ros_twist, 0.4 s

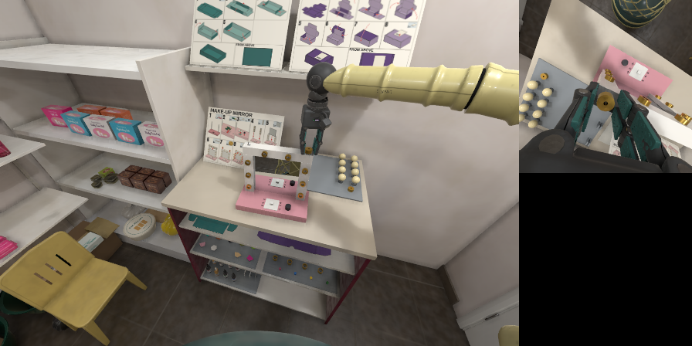R 772 -141 289, 0 0 -100, 1 100 0, 33. Base. Camera 136 4 677, 78 4 -63, 5 -100 0

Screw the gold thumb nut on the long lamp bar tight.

twist: {linear: {x: -0.001, y: -0.001, z: 0.000}, angular: {x: 0.00, y: 0.00, z: 0.14}}
gripper: {position: 0.020}
cmd_vel: {linear: {x: 0.000, y: 0.000}, angular: {z: 0.000}}
